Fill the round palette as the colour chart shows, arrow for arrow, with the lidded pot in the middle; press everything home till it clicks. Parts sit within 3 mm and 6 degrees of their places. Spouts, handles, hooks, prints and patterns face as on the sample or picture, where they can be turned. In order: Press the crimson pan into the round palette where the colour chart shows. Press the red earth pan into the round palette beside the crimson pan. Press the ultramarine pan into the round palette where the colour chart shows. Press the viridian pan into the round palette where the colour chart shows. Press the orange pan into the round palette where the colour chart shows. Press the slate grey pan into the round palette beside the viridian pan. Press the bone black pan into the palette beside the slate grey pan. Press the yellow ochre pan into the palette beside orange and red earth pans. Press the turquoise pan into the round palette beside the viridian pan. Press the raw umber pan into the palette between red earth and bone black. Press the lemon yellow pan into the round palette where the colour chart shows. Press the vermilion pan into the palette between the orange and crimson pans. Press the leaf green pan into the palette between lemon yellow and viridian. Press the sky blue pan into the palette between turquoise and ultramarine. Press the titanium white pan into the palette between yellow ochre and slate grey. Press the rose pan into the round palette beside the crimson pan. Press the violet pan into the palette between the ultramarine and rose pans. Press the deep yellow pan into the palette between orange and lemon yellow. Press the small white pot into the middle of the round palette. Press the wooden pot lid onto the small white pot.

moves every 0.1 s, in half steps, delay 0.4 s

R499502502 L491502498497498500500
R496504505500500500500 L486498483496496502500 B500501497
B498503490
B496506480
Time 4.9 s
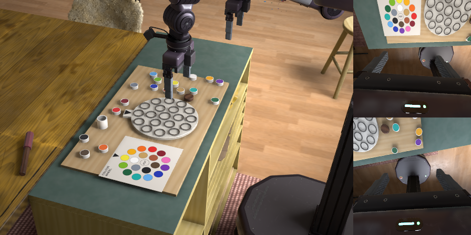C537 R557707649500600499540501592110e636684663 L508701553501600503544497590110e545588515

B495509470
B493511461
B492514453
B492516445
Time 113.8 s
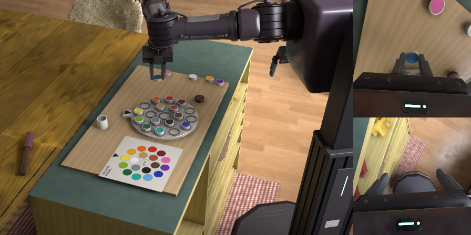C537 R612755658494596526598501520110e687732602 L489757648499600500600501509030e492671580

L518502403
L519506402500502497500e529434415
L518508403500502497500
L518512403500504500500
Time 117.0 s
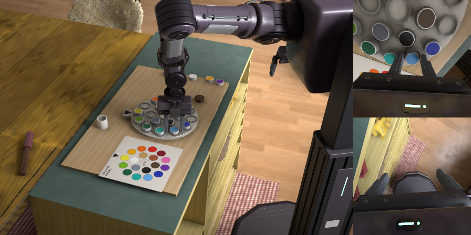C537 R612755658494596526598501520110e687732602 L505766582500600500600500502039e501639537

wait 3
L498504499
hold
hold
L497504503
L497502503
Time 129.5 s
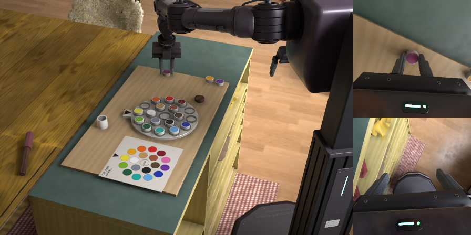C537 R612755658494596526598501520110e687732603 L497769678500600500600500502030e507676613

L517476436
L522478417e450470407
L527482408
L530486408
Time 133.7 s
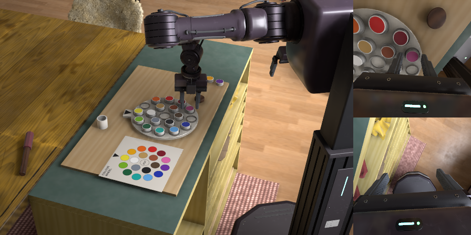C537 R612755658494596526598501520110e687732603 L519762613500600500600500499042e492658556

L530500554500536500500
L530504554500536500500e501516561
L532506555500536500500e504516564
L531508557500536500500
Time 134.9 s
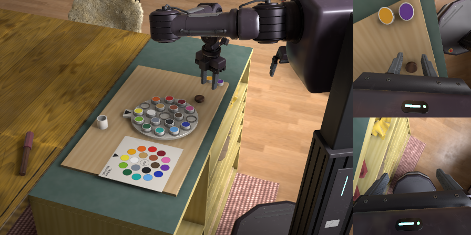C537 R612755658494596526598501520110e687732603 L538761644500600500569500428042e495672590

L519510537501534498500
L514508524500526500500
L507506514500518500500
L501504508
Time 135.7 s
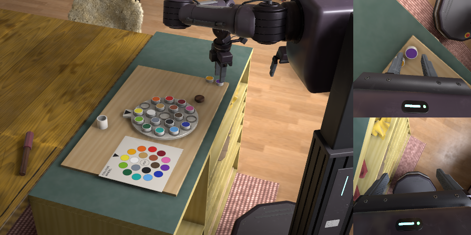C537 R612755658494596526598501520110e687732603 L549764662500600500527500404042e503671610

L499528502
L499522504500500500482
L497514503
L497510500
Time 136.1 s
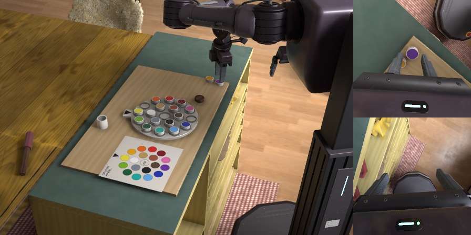C537 R612755658494596526598501520110e687732603 L549766662500600500526500403042e504672610

hold
hold
hold
hold
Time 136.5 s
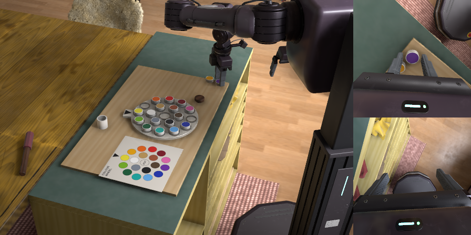C537 R612755658494596526598501520110e687732603 L549769662500600500526500403042e504673611

hold
L499490502498500499490
L497478497
L488474483500494500500
L478476464500488500500
L465478439500488500500
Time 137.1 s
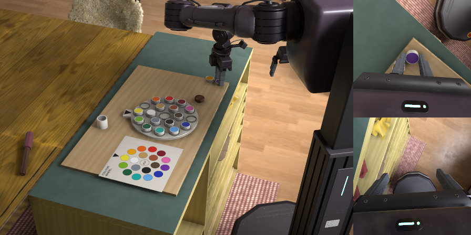C537 R612755658494596526598501520110e687732603 L549769662500600500526500403029e504673611

L457480423500488500500
L455484416498486499500
L457488414498486499500
L457492414498486499500
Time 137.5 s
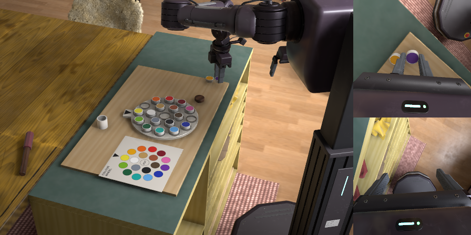C537 R612755658494596526598501520110e687732603 L546762656500600500532500405029e499670602

L455494416498488499500
L455498416498488499500
L454502415499486502500
L454508415499486502500
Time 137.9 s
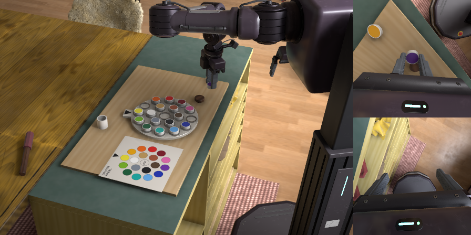C537 R612755658494596526598501520110e687732603 L537758636500600501541500409029e492666580

L457512417498486499500
L464516428498488499500
L469520443500488500500e522480424
L478526464500490500500e516488453
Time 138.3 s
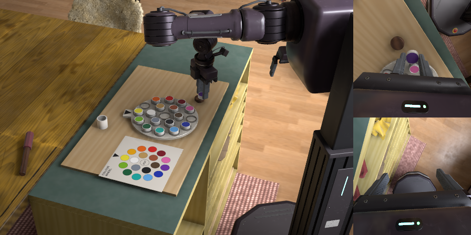C537 R612755658494596526598501520110e687732603 L529757619500600500549500413029e491661563

L487528481500494500500e508492478
L492522491
L494510498500498500500
hold
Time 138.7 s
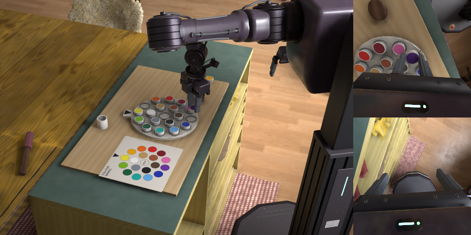C537 R612755658494596526598501520110e687732602 L521760602500600500559500419029e495655544

hold
L497508503
L497514503
L497516503
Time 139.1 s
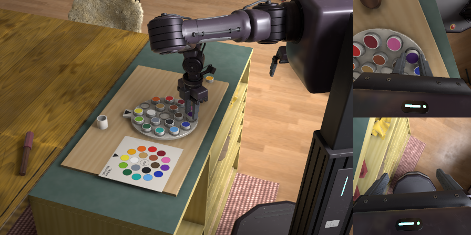C537 R612755658494596526598501520110e687732602 L520763600500600500560500420029e496655544

L499518502
L497520500
L497522500
L497524503
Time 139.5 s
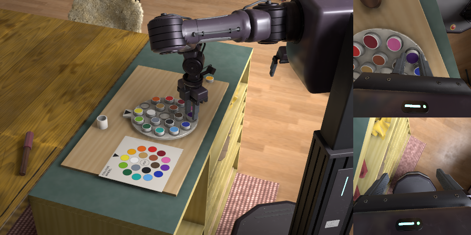C537 R612755658494596526598501520110e687732603 L520764600500600500560500420029e495655545

hold
L499518502
L497510500500500500510
L497506500500500500509
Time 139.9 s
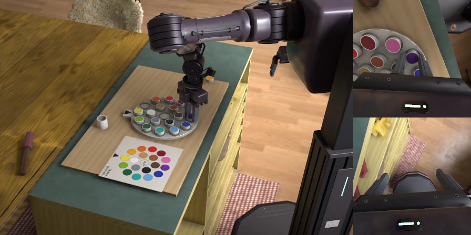C537 R612755658494596526598501520110e687732603 L520766600500600500560500420028e495655546

L499504502
hold
hold
hold
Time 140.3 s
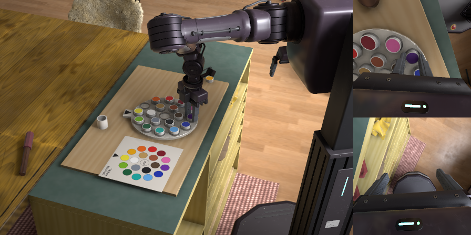C537 R612755658494596526598501520110e686732603 L520766600500600500560500420029e495656546

hold
L496504502
hold
hold
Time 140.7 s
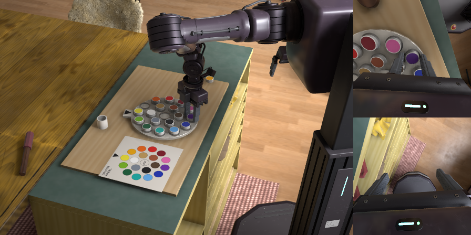C537 R612755658494596526598501520110e687732603 L520766600500600500560500420038e495656546

hold
L499490502
L499476507498500499504
L504474524
L510480545500498500500
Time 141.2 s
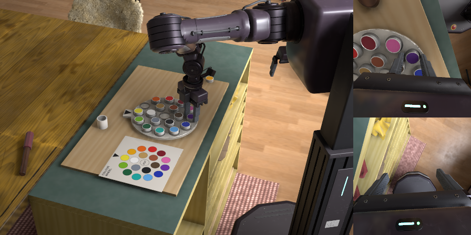C537 R612755658494596526598501520110e687732603 L520766600500600500560500420038e495655545

L519486571500496500500
L524492590500496500500
L526500597500496500500
L526506597498496499500
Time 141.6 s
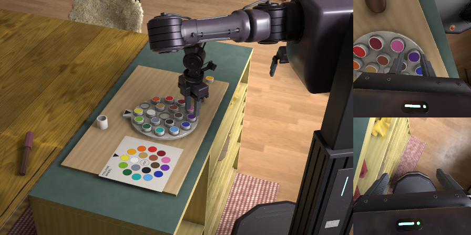C537 R612755658494596526598501520110e687732603 L521760603500600500561500420038e495655545

L527510596498496499500
L529512597500496500500e509516601
L529514597
L526516597502496501500
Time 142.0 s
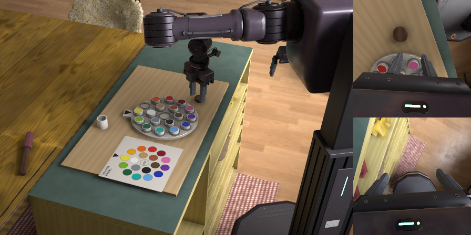C537 R612755658494596526598501520110e687732603 L526758623500600500563500422042e491661563

L527518596500496500500
L527518593500496500500
L523516582
L516514565501496498500
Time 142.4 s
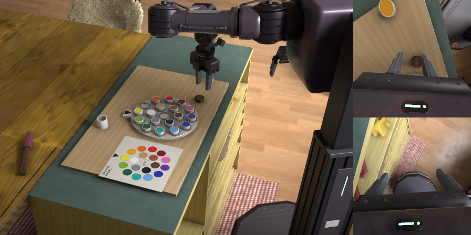C537 R612755658494596526598501520110e687732603 L533761647500600500566500425042e494667591

L510510545
L505508525e514494524
L500506513
L499504504
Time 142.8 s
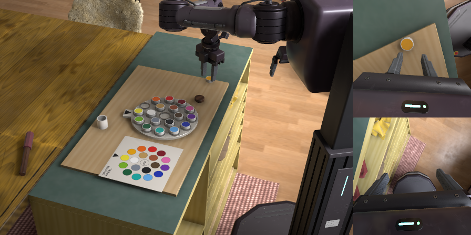C537 R612755658494596526598501520110e687732603 L539764664500600499568499426042e502671607

hold
hold
L497516503
L497528503
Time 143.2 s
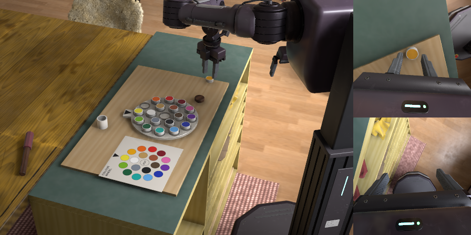C537 R612755658494596526598501520110e687732603 L540764668500600500568500427042e503671610

L497526503
L497520503500500500482
L499514502
L499510502
hold
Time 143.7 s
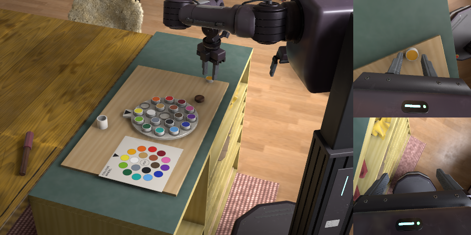C537 R612755658494596526598501520110e687732603 L540766668500600500568500427042e504672610

hold
hold
hold
hold
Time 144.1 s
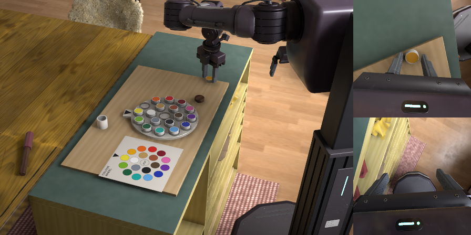C537 R612755658494596526598501520110e687732603 L540769668500600500568500427042e504673610

hold
hold
L497492503
L493478499
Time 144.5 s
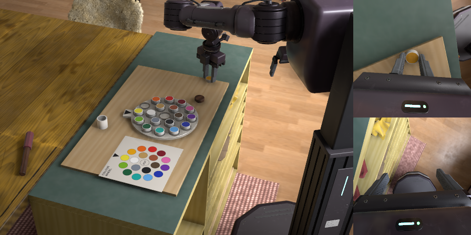C537 R612755658494596526598501520110e687732603 L540769668500600500568500427030e504673610

L481472489500500500490
L464474475
L442476460498498499500
L429478448
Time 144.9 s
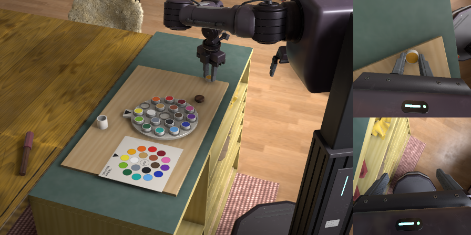C537 R612755658494596526598501520110e687732603 L539766667500600500568500427029e503672609

L422482443
L422484443
L423488446499498502500
L423490446
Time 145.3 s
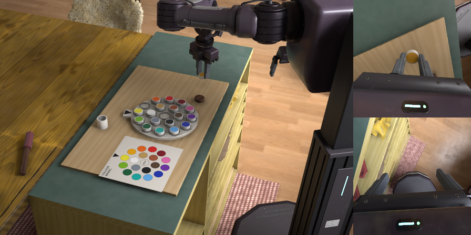C537 R612755658494596526598501520110e687732603 L530761660500600500569500427029e499669602

L421494445
L420498443
L422504443500498500500
L422510443
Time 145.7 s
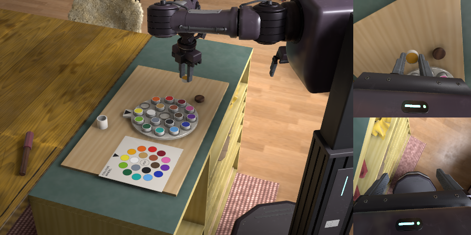C537 R612755658494596526598501520110e687732602 L511756645500600500569500428029e492664581

L421514445
L424518447
L433526452500498500500
L447530464
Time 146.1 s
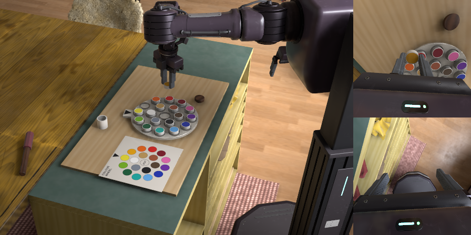C537 R612755658494596526598501520110e687732602 L497755633500600500570500429030e491662569

L464530478
L476526488
L488516495
hold
